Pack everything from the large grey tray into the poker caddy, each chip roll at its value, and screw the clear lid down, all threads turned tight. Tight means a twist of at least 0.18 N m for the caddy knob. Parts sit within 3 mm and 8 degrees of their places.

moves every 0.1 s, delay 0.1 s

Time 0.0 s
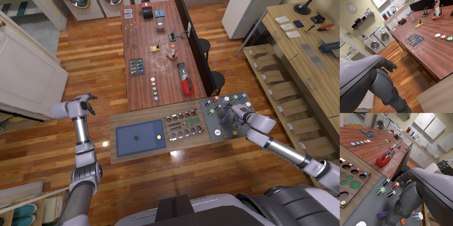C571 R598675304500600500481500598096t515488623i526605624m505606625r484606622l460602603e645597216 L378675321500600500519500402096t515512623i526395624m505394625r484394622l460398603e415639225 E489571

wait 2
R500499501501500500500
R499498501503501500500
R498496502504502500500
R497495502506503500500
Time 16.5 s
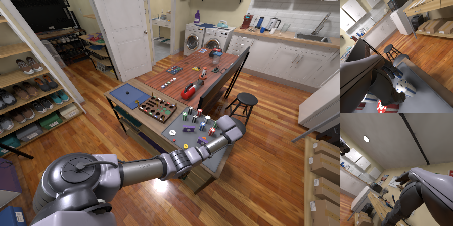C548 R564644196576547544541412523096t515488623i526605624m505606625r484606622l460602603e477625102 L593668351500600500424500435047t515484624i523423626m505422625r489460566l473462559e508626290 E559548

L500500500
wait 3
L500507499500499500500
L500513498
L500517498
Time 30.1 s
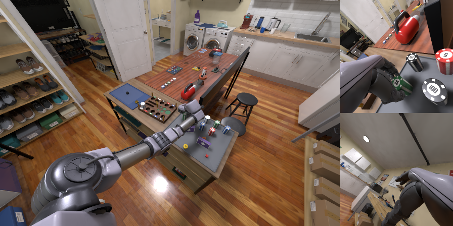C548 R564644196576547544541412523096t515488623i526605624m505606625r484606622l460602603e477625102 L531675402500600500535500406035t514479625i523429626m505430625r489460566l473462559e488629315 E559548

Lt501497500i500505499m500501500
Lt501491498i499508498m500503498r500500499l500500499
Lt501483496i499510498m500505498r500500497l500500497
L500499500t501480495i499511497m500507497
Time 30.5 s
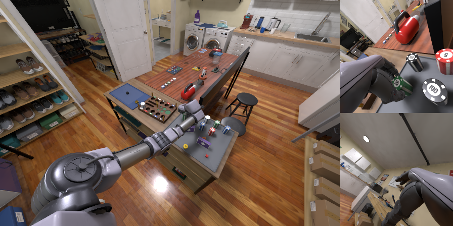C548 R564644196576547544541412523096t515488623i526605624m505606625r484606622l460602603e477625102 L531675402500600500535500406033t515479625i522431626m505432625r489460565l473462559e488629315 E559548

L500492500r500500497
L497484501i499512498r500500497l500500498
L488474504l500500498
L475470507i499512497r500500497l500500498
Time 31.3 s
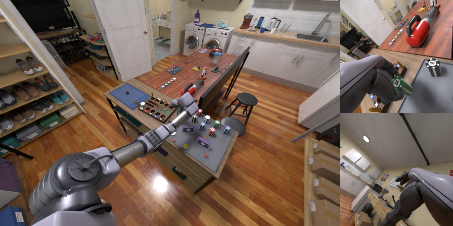C548 R564644196576547544541412524096t515488623i526605624m505606625r484606622l460602603e477625102 L513662406500600500535500406032t514478624i522431626m505432625r488459558l473461553e468634321 E559548

L439490513
L441491513
L440491514r500498499
L439491514
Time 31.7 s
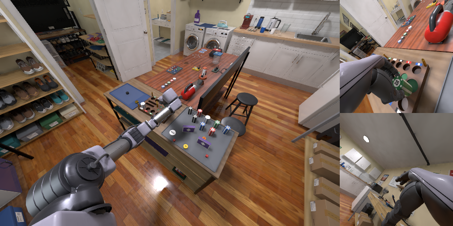C548 R564644196576547544541412524096t515488623i526605624m505606625r484606622l460602603e477625102 L485659412500600500535500406032t515478624i522431626m505432625r488458556l472460551e441631329 E559548

L443495513
L448501511
L467511507
L483519504
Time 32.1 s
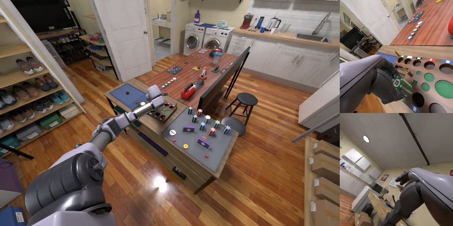C548 R564644196576547544541412524096t515488623i526605624m505606625r484606622l460602603e477625102 L465659417500600500535500406032t515478624i522431626m505432625r488457555l472460551e418619333 E559548

L495519501
L498514500
hold
L500501501
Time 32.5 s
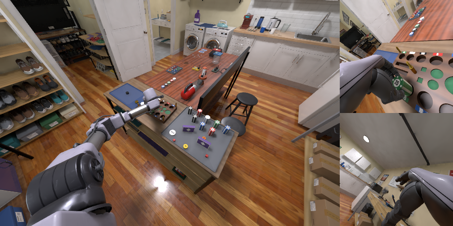C548 R564644196576547544541412523096t515488623i526605624m505606625r484606622l460602603e477625102 L464665417500600500535500406032t515478624i522431626m505432625r488457555l472460551e417621331 E559548

hold
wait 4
L500500501
L501502501
L501503501
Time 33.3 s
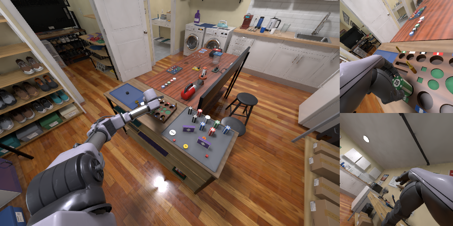C548 R564644196576547544541412523096t515488623i526605624m505606625r484606622l460602603e477625102 L464666417500600500535500406032t515478624i522431626m505432625r488457555l472460551e418621331 E559548

L501503501
L500503501
L499504501
hold
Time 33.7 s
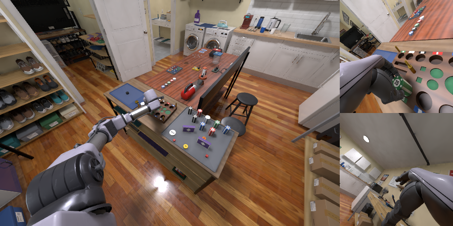C548 R564644196576547544541412523096t515488623i526605624m505606625r484606622l460602603e477625102 L464667418500600500535500406032t515478624i522431626m505432625r488457555l472460551e419623331 E559548

Lt501481495m500506498
hold
hold
L500506500
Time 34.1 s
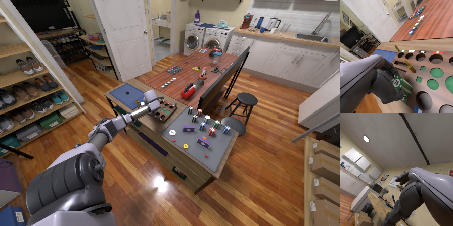C548 R564644196576547544541412523096t515488623i526605624m505606625r484606622l460602603e477625102 L464668418500600500535500406032t514478624i522431626m505432625r488457555l472460551e419623331 E559548

L500512500
L501515500
L500512500
L500507500
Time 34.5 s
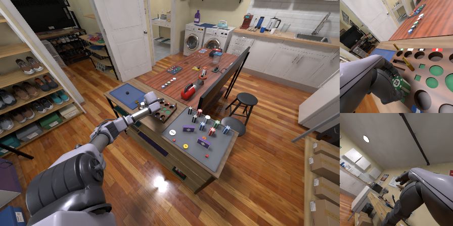C548 R564644196576547544541412524096t515488623i526605624m505606625r484606622l460602603e477625102 L464673418500600500535500406032t513478624i522431626m505432625r488457555l472460551e421626329 E559548

hold
Lt503481495
hold
Lt503486497i499509498m500505499
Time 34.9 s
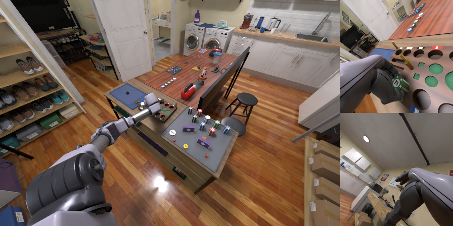C548 R564644196576547544541412523096t515488623i526605624m505606625r484606622l460602603e477625102 L464674417500600500535500406032t513478624i522431626m505432625r488457555l472460551e421626329 E559548

L500500501t501495500i500503500m500502500
Lt499500500i500499500m500499500
Lt499500500
Lt500500499i500499500m500499500
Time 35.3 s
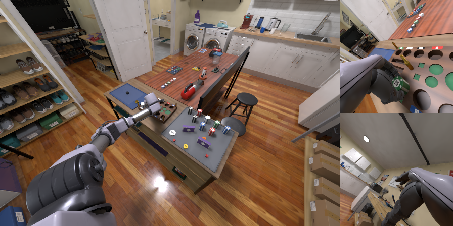C548 R564644196576547544541412523096t515488623i526605624m505606625r484606622l460602603e477625102 L464674418500600500535500406035t513480625i523430626m505431625r488457555l472460551e422627329 E559548

Li500499500m500499500
L500499500t500502500i500497500m500497500
L500494500t501506500i501492499m500493500r500501503l500501502
L500489500m500493500r500501505l500501504
L500485500t501503500i500496500r500501505l500501505
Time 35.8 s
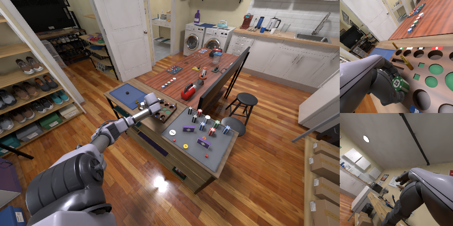C548 R564644196576547544541412523096t515488623i526605624m505606625r484606622l460602603e477625102 L464672418500600500535500406046t514485624i523423625m505424625r488458558l473461553e421625329 E559548

L500486499t501500500i500499500r500501505l500501505
L500491500t501499500r500501505l500501504
L500497500r500502504
Lr500501503
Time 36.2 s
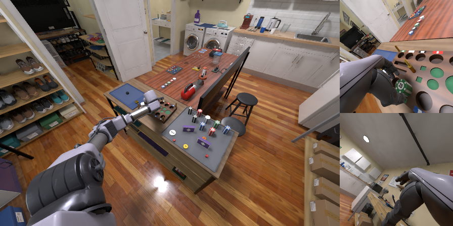C548 R564644196576547544541412523096t515488623i526605624m505606625r484606622l460602603e477625102 L464668418500600500535500406048t515485624i523422625m505423625r489459564l473462558e419623330 E559548

Lt500499500l500500501
L500499500t500501500i500498500m500498500
L501491499t500505500i500495500m500495500
L504483496m500495500
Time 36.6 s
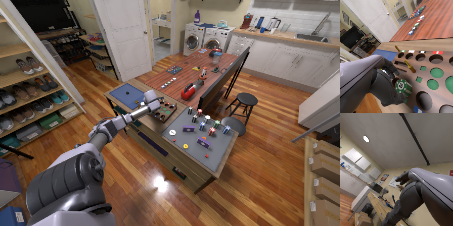C548 R564644196576547544541412523096t515488623i526605624m505606625r484606622l460602603e477625102 L464667417500600500535500406051t515486624i523420625m505420625r489460566l473462560e419622331 E559548

L513481485t500503500
L524484471
L535492457
L541500451
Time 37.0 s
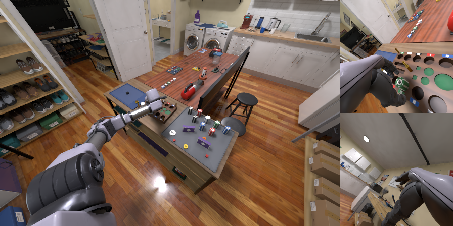C548 R564644196576547544541412523096t515488623i526605624m505606625r484606622l460602603e477625102 L473660407500600501535501406057t515489624i524417625m505417625r489460566l473462560e419624330 E559548

L544505449
L544505448
L544505448
L543507449
